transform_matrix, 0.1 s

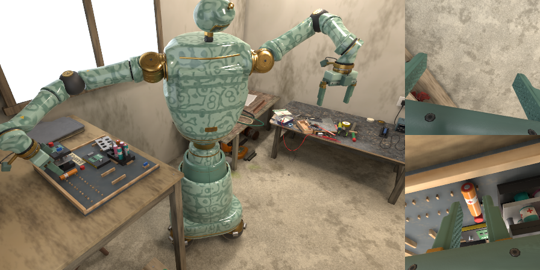R 308 -631 56, -27 32 -91, -77 -64 0, 27. L 342 456 252, 0 0 -100, 0 100 0, 110. Base. Camera 1129 -241 629, -85 17 -50, 20 98 0
right matrix: 0.579 -0.769 -0.271 0.308 -0.698 -0.639 0.324 -0.631 -0.422 0.002 -0.906 0.056; gripper: 0.027
left matrix: -1.000 0.001 -0.001 0.342 0.001 1.000 0.000 0.456 0.001 0.000 -1.000 0.252; gripper: 0.110
base: 0.000 0.000 0.000

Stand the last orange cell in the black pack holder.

right matrix: 0.580 -0.768 -0.271 0.309 -0.697 -0.640 0.324 -0.630 -0.422 0.001 -0.906 0.047
left matrix: -1.000 0.001 0.000 0.342 0.001 1.000 0.000 0.456 0.000 0.000 -1.000 0.252
